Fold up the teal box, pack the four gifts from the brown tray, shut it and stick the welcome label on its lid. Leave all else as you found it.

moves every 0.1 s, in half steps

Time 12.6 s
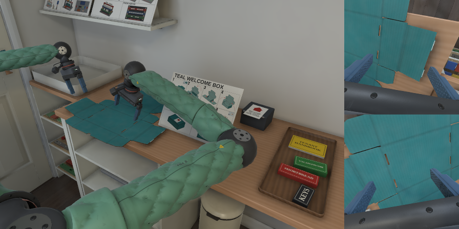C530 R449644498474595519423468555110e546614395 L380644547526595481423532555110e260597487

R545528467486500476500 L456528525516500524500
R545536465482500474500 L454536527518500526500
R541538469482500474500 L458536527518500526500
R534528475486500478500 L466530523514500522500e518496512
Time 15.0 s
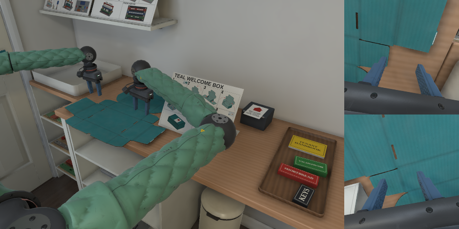C530 R463655519494600504419493558060e534610409 L396655567506600496419507558060e286594500

hold
hold
R480520518496496494500
R463542537492492488500
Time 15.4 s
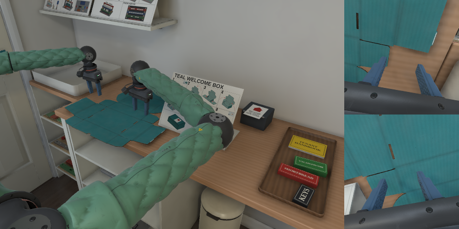C530 R461658521496600502418496557060e532610411 L396655567506600496419507558060e286594500

R462544531
R484528512498498496500
R504516498
R504510494
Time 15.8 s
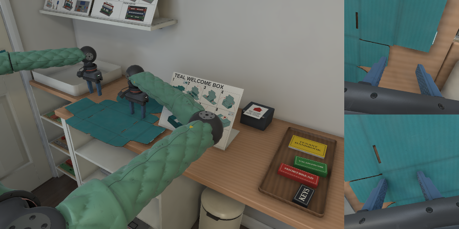C530 R458664524499600500417500556060e526612416 L396655567506600496419507558060e286594500

R502506496
R496504498
R490504502
R480504504500500500500
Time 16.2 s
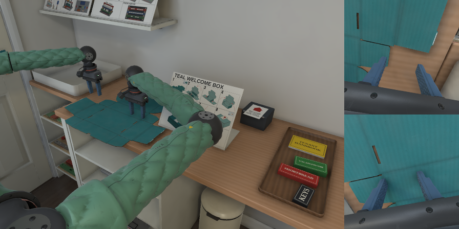C530 R457664525500600500417500555060e525612417 L396655567506600496419507558060e286594500

R468504511
R454504515
R442504517
R438504519
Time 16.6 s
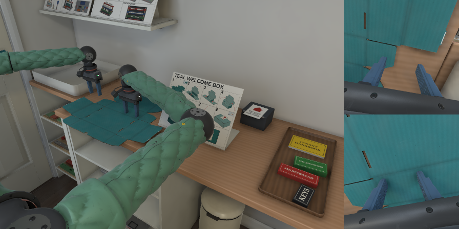C530 R448664528500600500417500556060e519612422 L396655567506600496419507558060e286594500

R440504519
R446504517
R460504511
R472504504
